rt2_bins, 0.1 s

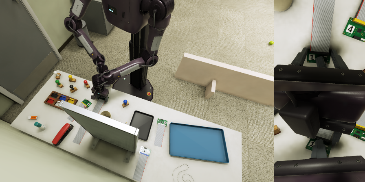R 424 41 798, 66 53 -53, 62 -78 1, 0. L 446 51 801, 11 3 -99, 25 -97 0, 66. Base. Camera 691 519 1741, -42 -28 -87, -58 81 2

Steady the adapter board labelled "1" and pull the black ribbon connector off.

0 128 128 128 128 128 128 255 128 128 128 128 128 128 162 128 128 128
